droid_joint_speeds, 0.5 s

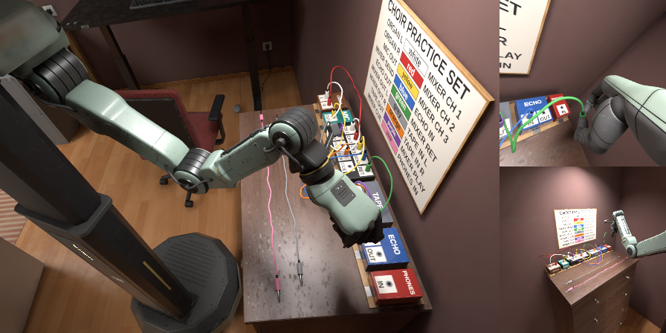R joints 92 49 86 -16 -96 19, 11 -736 207, -2 -9 -100, -47 -88 9, 0, tips 22 43 128, 24 70 130, 8 54 76, -13 52 67. Torso joints 682. Base. Camera -319 -712 797, 57 32 -76, 36 -92 -12

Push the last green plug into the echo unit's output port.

[0.12, 0.03, -0.32, 0.60, 0.46, 0.39, 1.00, 0.002, 0.002, -0.002, 0.000, 0.000, 0.000, 0.000, 0.000, 0.000, 0.000, 0.000, 0.000, 0.000, 0.000, 0.000, 0.000]
